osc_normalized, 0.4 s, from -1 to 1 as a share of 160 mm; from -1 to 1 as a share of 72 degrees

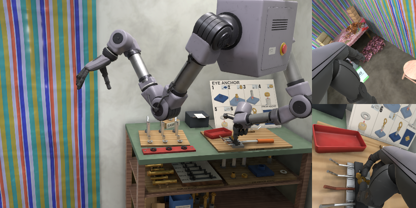R 225 -342 39, 8 4 -100, 42 -91 0, 2, tips 16 34 108, 22 59 110, 5 43 74, -11 40 66, -27 38 59. L 507 353 383, 5 0 -100, -68 -73 -4, 96, tips 15 12 123, 26 -105 124, 5 -106 125, -16 -106 122, -40 -102 103. Base. Camera -596 1170 704, 65 -70 -28, -73 -69 3

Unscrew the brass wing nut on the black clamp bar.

[0.009, -0.010, -0.047, -0.001, -0.005, 0.239, 0.99, 0.020, 0.142, -0.084, -0.013, -0.153, -0.103, 0.000, 0.001, -0.023, 0.001, -0.001, -0.014, 0.001, 0.003, -0.019, 0.000, 0.000, 0.000, 0.000, 0.000, 0.000, -1.00, 0.000, 0.000, 0.000, 0.000, 0.000, 0.000, 0.000, 0.000, 0.000, 0.000, 0.000, 0.000, 0.000, 0.000, 0.000, 0.000, 0.000, 0.000]
